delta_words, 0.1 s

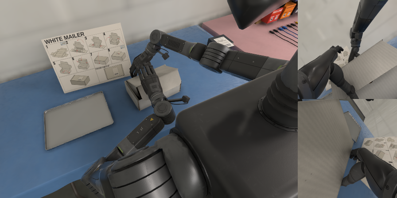R -73 631 695, -5 99 11, -89 1 -45, 90, tips 16 -6 124, 22 99 125, 4 99 125, -12 100 122, -27 100 105. L -26 550 553, -24 64 73, 21 77 -61, 96, tips 14 37 105, 21 -129 107, 4 -130 108, -13 -131 104, -30 -124 84. Base. Camera 1454, -5 77 63, 100 6 0

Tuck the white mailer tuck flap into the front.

R down 1 near 1 tipaway 0 open 1t500500500i501500500m500500500r500500500l500500500 L left 2 up 3 away 2 tipnear 1t501490509i500509508m500510508r500510508l502509509 B500500500
